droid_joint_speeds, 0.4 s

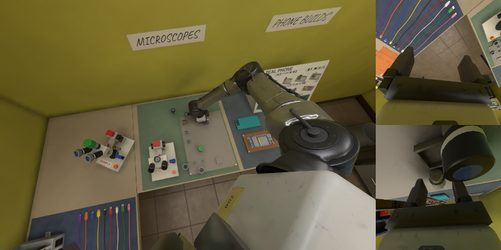R joints 50 49 -105 81 65 -70 5, 346 -406 799, -34 -30 -89, 67 -74 0, 54. L joints 62 85 -74 136 80 -83 51, 325 375 1142, 0 0 -100, 0 -100 0, 94. Torso joints 523. Base. Head -50 69. Camera 196 -43 1646, 23 -28 -93, -77 -64 0

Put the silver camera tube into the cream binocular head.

[-0.02, -0.01, 0.00, -0.03, -0.01, 0.02, -0.01, 0.85, 0.00, 0.00, 0.00, 0.00, 0.00, 0.00, 0.00, 0.00, 0.000, 0.000, 0.000, 0.000, 0.00, 0.00]
